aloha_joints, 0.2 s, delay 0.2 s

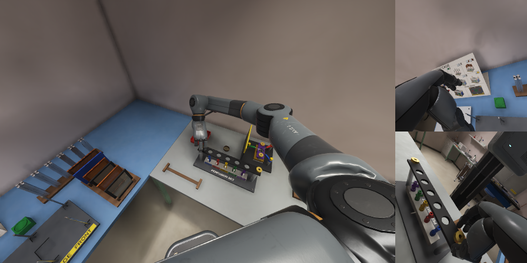R joints 65 40 -79 49 -68 102 34, 521 -171 151, -6 2 -100, -97 25 6, 34, tips 17 22 123, 26 72 125, 6 73 125, -13 40 64. L joints 35 141 -62 111 -91 52 -101, 348 602 357, 0 1 -100, -23 -97 0, 96, tips 17 13 122, 29 -106 123, 6 -107 125, -18 -107 121. Torso joints 727. Base. Head -17 48. Camera 126 -23 721, 64 -20 -74, -30 -95 0
[0.610, 2.468, -1.079, 1.940, -1.595, 0.909, -1.757, 1.00, 0.017, 0.013, 0.122, 0.029, -0.106, 0.123, 0.006, -0.107, 0.125, -0.018, -0.107, 0.121, 1.138, 0.692, -1.381, 0.863, -1.194, 1.780, 0.600, 0.35, 0.017, 0.022, 0.123, 0.026, 0.072, 0.125, 0.006, 0.073, 0.125, -0.013, 0.040, 0.064, 0.727, 0.000, 0.000, 0.000, -0.302, 0.834]

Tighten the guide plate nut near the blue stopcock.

[0.610, 2.469, -1.080, 1.941, -1.593, 0.909, -1.758, 1.00, 0.017, 0.013, 0.122, 0.029, -0.106, 0.123, 0.006, -0.107, 0.125, -0.018, -0.107, 0.121, 1.308, 0.594, -1.580, 0.978, -1.525, 1.880, -0.063, 0.35, 0.017, 0.022, 0.123, 0.026, 0.072, 0.125, 0.006, 0.071, 0.124, -0.013, 0.041, 0.066, 0.727, 0.000, 0.000, 0.000, -0.302, 0.834]
